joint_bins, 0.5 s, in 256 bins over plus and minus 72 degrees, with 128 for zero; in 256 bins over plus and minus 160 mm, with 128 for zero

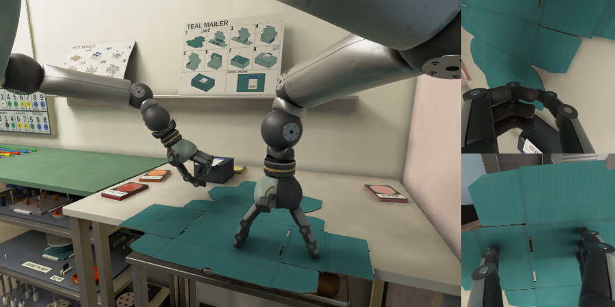R joints 52 63 -70 107 -80 -20 39, 435 -345 19, 1 1 -100, -1 100 1, 126, tips 0 -76 145, 23 74 147, 0 74 147, -23 74 147. L joints 69 16 -87 71 -48 -11 56, 643 -73 53, 25 -48 -84, -12 85 -52, 0, tips 0 1 144, 23 -11 108, 0 -12 109, -23 -11 108. Torso joints 829. Base. Camera -68 -441 315, 91 35 -21, 36 -93 0

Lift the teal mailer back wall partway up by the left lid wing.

116 142 127 145 158 111 121 255 128 128 128 128 128 128 128 128 128 128 128 128 124 125 126 119 133 130 121 0 128 128 128 128 128 128 128 128 128 128 128 128 128 128 128 128
